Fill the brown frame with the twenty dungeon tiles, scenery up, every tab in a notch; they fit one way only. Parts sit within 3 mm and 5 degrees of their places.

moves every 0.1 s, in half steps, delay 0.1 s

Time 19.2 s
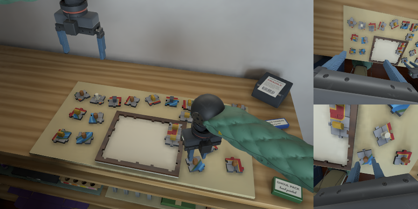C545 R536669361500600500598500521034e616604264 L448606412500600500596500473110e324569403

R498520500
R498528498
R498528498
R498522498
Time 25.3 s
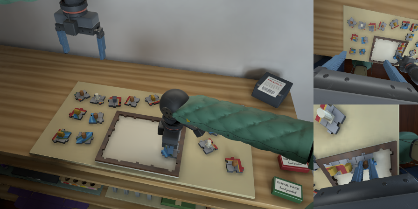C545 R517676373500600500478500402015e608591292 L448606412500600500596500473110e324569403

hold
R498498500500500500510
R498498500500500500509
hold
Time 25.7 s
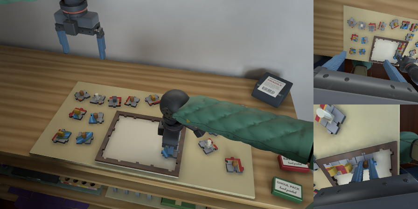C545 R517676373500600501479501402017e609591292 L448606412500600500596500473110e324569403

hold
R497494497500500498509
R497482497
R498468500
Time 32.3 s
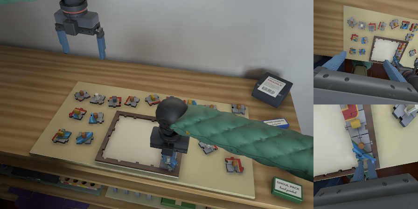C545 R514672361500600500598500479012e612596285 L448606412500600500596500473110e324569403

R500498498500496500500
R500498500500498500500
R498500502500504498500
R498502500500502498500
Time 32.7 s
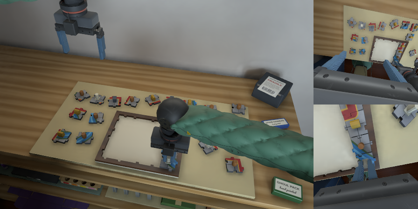C545 R514673361500600500598500479012e612597285 L448606412500600500596500473110e324569403

R498502498
R498504498e496498509
R498506498
hold
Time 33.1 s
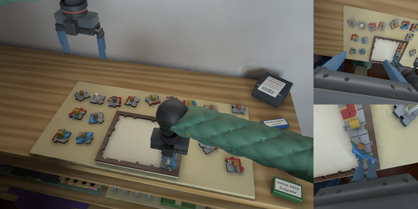C545 R514674361500600500598500478012e612597285 L448606412500600500596500473110e324569403

hold
R498500500500500500510
R498500500500500500509
hold
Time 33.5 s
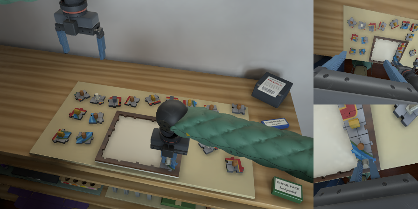C545 R514674361500600500598500478022e612596285 L448606412500600500596500473110e324569403

hold
R497494497500500500512
R497484497
R498472500
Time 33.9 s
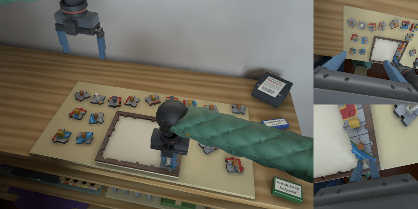C545 R514674361500600500598500478021e612597285 L448606412500600500596500473110e324569403

R500460500
R504456501500504500500
R526468512500520498500e501492488
R552484526500538500500e505504479
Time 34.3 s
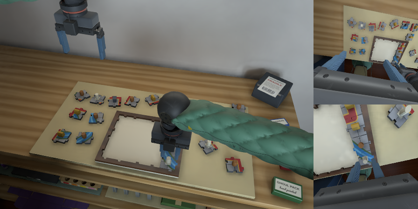C545 R515666362500600500597500475033e612595283 L448606412500600500596500473110e324569403

R582492543500560500500e509514471
R603496552500576500500e509516469
R608500555500580500500e507518477
R603504552500576498500e505514487
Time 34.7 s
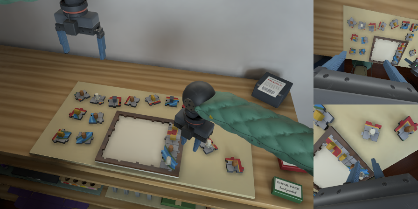C545 R535666372499600500574500433033e614597275 L448606412500600500596500473110e324569403

R576510538500556498500
R550512526500538498500
R524510512500518498500
R507504504502506498500
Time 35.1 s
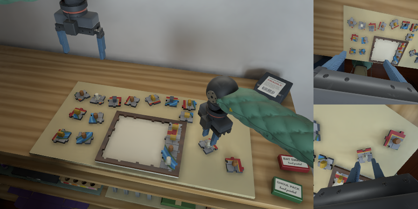C545 R550668379500600499544500410033e615600272 L448606412500600500596500473110e323569403

hold
hold
R496496499500500500500
hold
R498498500
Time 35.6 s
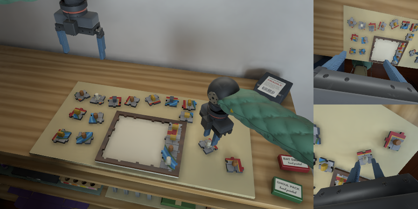C545 R550669379500600500543500410033e615600272 L448606412500600500596500473110e324569403

R498506500
R496514499
R496522499
R498524500
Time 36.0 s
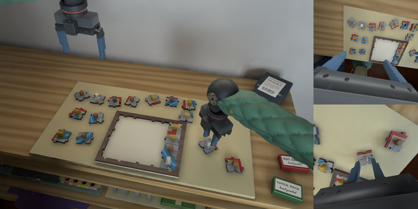C545 R550671380500600500543500410033e615601272 L448606412500600500596500473110e324569403

R498516500
R498508500
R498502498
hold
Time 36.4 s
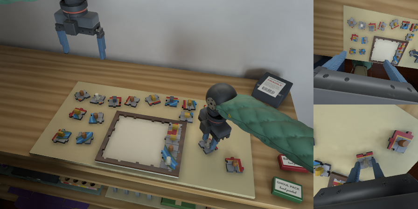C545 R550675380500600500543500410033e615602273 L448606412500600500596500473110e324569403

hold
R496496499500500500466
hold
R498498500
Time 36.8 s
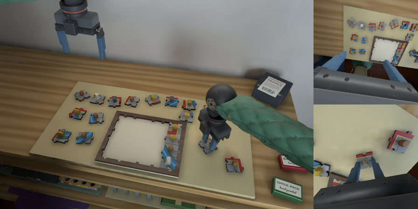C545 R550675380500600500543500410033e615602273 L448606412500600500596500473110e324569403

hold
hold
hold
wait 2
R498480500e495486511
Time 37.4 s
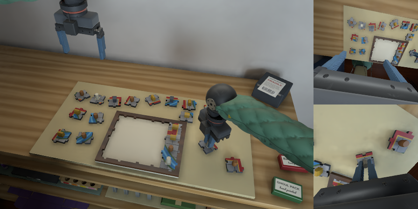C545 R550675380500600500543500410012e615602273 L448606412500600500596500473110e324569403

R496460499
R492440500500508500500
R485434503500520500500
R468452513500544500500
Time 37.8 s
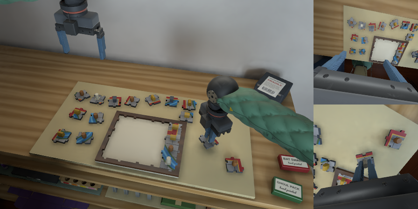C545 R549667380500600500539500408012e615599272 L448606412500600500596500473110e324569403

R452474522500572500500e483468556
R442492528498586500500e478462569
R438496531500594500500e473464576
R436498531500596500500e473468572
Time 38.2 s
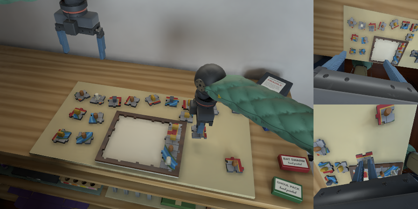C545 R539662386500600499486499401012e612593281 L448606412500600500596500473110e324569403

R436496529502598500500e470468571
R436494529502598500500e468468571
R438496529500596500500e465470572
R435496532500600500500e460468575
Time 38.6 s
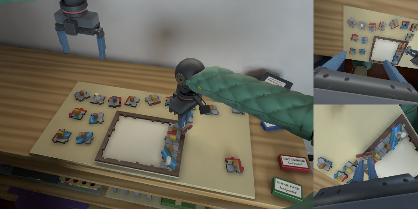C545 R526662392500600500422500437012e606585295 L448606412500600500596500473110e324569403

R436498531500600500500e457468572
R439502527502592500500e458472566
R450510523502576500500e464482560
R466520515500552500500
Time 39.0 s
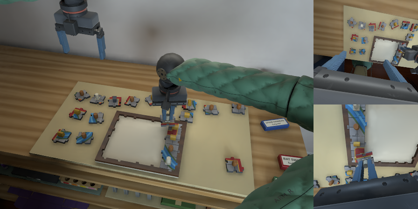C545 R513663399500600500400500502012e598577308 L448606412500600500596500473110e324569403

R482528506500528500500
R492528500500512500500
R496522499
R498514500
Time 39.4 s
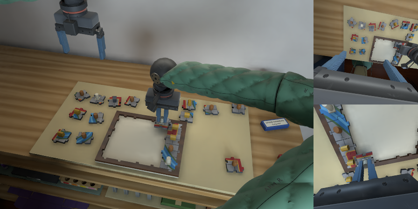C545 R509669401500600500402500521012e594577315 L448606412500600500596500473110e324569403

R498506498
hold
hold
R500498498
R500500498500502498500
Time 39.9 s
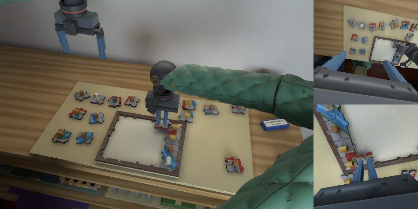C545 R509671401500600500402500521012e594578315 L448606412500600500596500473110e324569403

R498502498500500498500
R496500499
R498498498500500500500
R498498498502504500500
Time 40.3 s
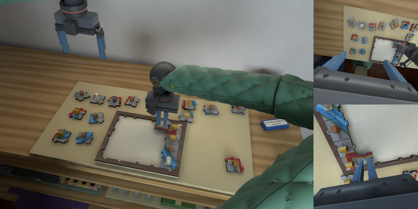C545 R509672401501600500402501521012e594578316 L448606412500600500596500473110e324569403

R500498498502500500500
R500498498500496500500
R500498500500500500500
R498498502500504500500
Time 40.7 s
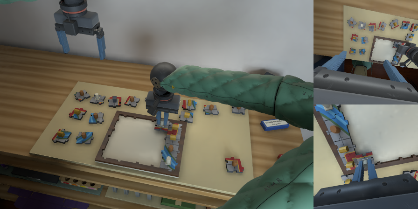C545 R510672401500600500402500520012e595579315 L448606412500600500596500473110e324569403

R498500500
R498504500500500498500
R498506500
R498506500
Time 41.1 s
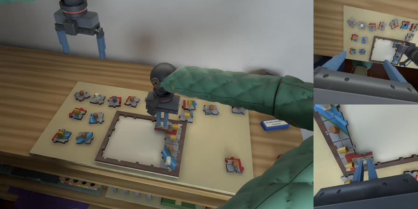C545 R510673401500600500402500522012e595579316 L448606412500600500596500473110e324569403

hold
hold
hold
R498498498500500500510 L498498498500500500460
R498498498500500500509 L498498498500500500460
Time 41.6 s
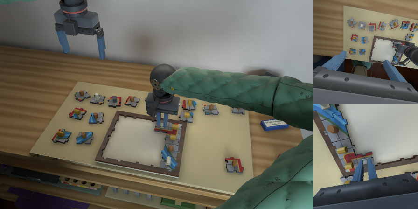C545 R510674401501600500402501522012e594579316 L448606412500600500596500473110e324569403

L498498498500500500460
L497496497500500500460
L497496497500500500460
L496496499500500498476
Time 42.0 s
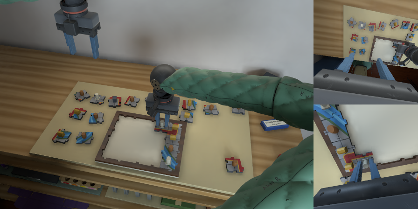C545 R510674401500600500402500522021e595579316 L448606412499600500596500473058e324569403

L498498500
hold
R498488500500500500512 L497504497
R498472500e493490505 L492514498
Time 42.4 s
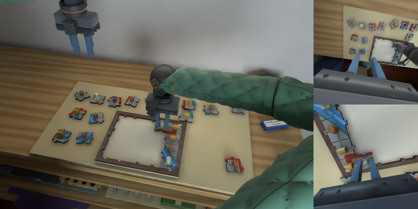C545 R510674401501600500402501522021e595579316 L448606412500600500596500473034e324569403

R498456498e495484497 L483544502
R498440498500498500500e495482493 L470586506500502500500
R513446489500486500500 L459616511
R534466475500468498500 L452632512500502500500e459572511
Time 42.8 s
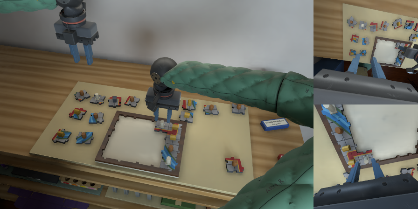C545 R510666401500600500402500521033e594576313 L445616413500600500596500472034e320575404

R564490455500448500500 L453632510e457570507
R592496437500426500500 L453628510500502500500e458574505
R607498424500412500500 L457618509e465568502
R607496424500410500500 L459604507502502500500e467562501
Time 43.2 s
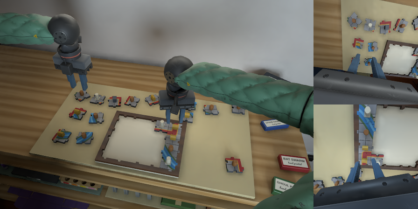C545 R523662392500600501401501483033e603581297 L435646416500600500596500471034e309589405

R603498427498412500500 L463582508e473552500
R602498429498412498500 L472564506500502500500e484538500
R602498431498412498500e531580392 L481546504e491528502
R602496429498414500500e524584395 L489526502e500518502
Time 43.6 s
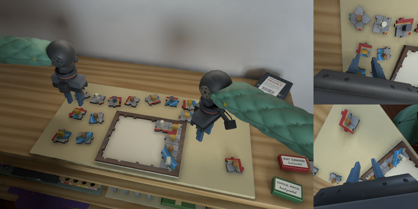C545 R546662376500600501433501425033e614594269 L427665417500600500595500470034e302600404

R593498435498422500500e513566407 L496508501
R571498450500440498500e505546431
R544496467498458498500e503526462
R520496484498478498500e500508490
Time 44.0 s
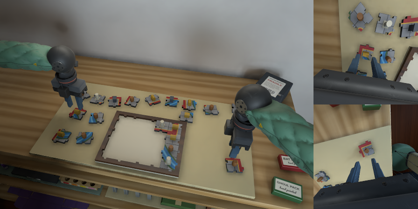C545 R566662362499600501484501401033e617610247 L427669418500600500595500469034e301601404

hold
hold
R498496498500500500500
hold
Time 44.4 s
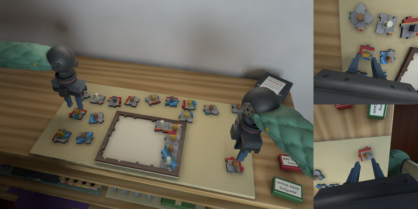C545 R569662360500600500494500400033e617612244 L426669418500600500595500469034e301601404

hold
R498496500
hold
R498496502 L496496499
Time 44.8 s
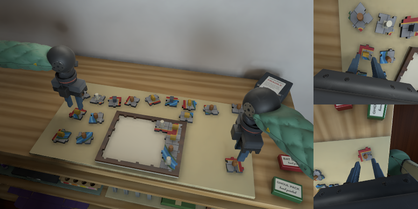C545 R569662360500600500494500400033e617612244 L426669418500600500595500469034e302601404

L494496499
hold
hold
L498498498
L500508498
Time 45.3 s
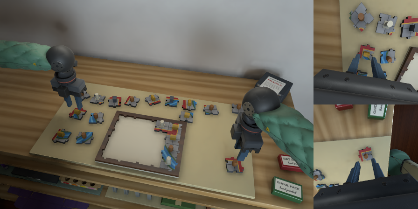C545 R569662361500600500494500400033e617612244 L426669418500600500595500469034e301601404

L500520498
L500530498
L500534498
L498526500
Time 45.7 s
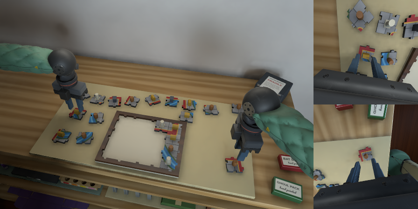C545 R569662361500600500494500400033e617612244 L426673418500600500595500469034e302603405

L496514499
hold
L498500498
L498498498500500498466
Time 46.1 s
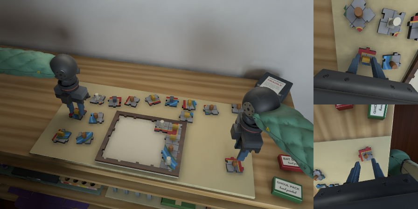C545 R569662361500600500494500400033e617612244 L426677418500600500595500469034e302606405

hold
L498498500
hold
hold
